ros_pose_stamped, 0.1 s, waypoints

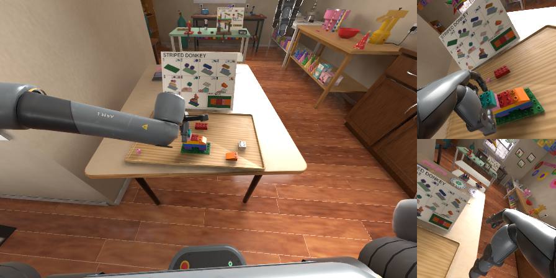R 644 -242 1152, 0 0 -100, 95 -30 0, 96, tips 17 -13 122, 29 106 123, 6 107 125, -18 107 121. L 538 71 824, 0 -1 -100, -100 -8 0, 26, tips 17 -17 107, 27 -75 109, 6 -43 72, -13 -42 62. Base. Camera 130 -4 1224, 68 -3 -73, -5 -100 0
right_pose: {position: {x: 0.6443, y: -0.2419, z: 1.1520}, orientation: {x: -0.808, y: -0.590, z: 0.000, w: 0.001}}
right_gripper: {position: 0.0960}
right_thumb: {thumb_x: 0.0168, thumb_y: -0.0127, thumb_z: 0.1219}
right_index: {index_x: 0.0291, index_y: 0.1060, index_z: 0.1235}
right_middle: {middle_x: 0.0056, middle_y: 0.1070, middle_z: 0.1246}
right_ring: {ring_x: -0.0180, ring_y: 0.1068, ring_z: 0.1211}
left_pose: {position: {x: 0.5384, y: 0.0713, z: 0.8243}, orientation: {x: 0.736, y: -0.677, z: 0.003, w: 0.001}}
left_gripper: {position: 0.0256}
left_thumb: {thumb_x: 0.0167, thumb_y: -0.0172, thumb_z: 0.1073}
left_index: {index_x: 0.0266, index_y: -0.0752, index_z: 0.1092}
left_middle: {middle_x: 0.0056, middle_y: -0.0435, middle_z: 0.0720}
left_ring: {ring_x: -0.0133, ring_y: -0.0416, ring_z: 0.0624}
base: {forward: 0.0000, left: 0.0000, turn_left: 0.000}

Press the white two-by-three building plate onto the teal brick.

right_pose: {position: {x: 0.6441, y: -0.2422, z: 1.1520}, orientation: {x: -0.808, y: -0.590, z: 0.000, w: 0.000}}
left_pose: {position: {x: 0.5386, y: 0.0719, z: 0.8300}, orientation: {x: 0.731, y: -0.682, z: 0.003, w: 0.001}}
left_gripper: {position: 0.0263}
left_thumb: {thumb_x: 0.0165, thumb_y: -0.0171, thumb_z: 0.1073}
left_index: {index_x: 0.0269, index_y: -0.0751, index_z: 0.1091}
left_middle: {middle_x: 0.0056, middle_y: -0.0439, middle_z: 0.0738}
left_ring: {ring_x: -0.0134, ring_y: -0.0409, ring_z: 0.0656}
base: {forward: 0.0002, left: 0.0000, turn_left: 0.000}
